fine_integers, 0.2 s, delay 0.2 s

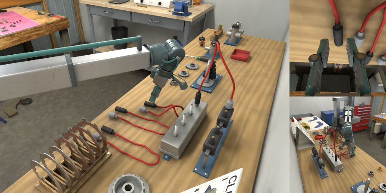R 705 -585 911, 2 28 -96, -100 5 0, 30. Base. Camera -3 -822 1438, 76 30 -58, 37 -93 0
70477,-58469,91111,-20148,21078,2883,3049,0,0,0

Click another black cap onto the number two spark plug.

70635,-58212,90970,-19951,20974,3217,3049,6,-1,0
